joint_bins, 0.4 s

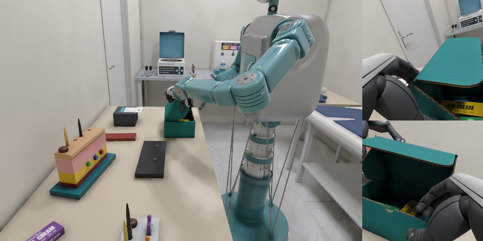R joints -7 51 -43 133 -19 -35 88, 332 -114 904, 24 55 -80, 95 2 30, 31, tips 15 24 124, 21 70 125, 4 71 125. L joints 57 45 -76 104 90 -26 -7, 438 34 960, -12 -51 -85, -62 71 -34, 70, tips 15 -4 125, 21 -89 125, 5 -89 125. Torso joints 369. Base. Camera 451 1059 1293, -3 -93 -37, -100 2 3

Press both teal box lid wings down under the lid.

121 171 157 114 158 189 169 89 128 120 130 128 132 129 128 130 129 128 128 128 128 128 128 128 180 128 128 128 129 127 128 128 128 128 128 128 128 128
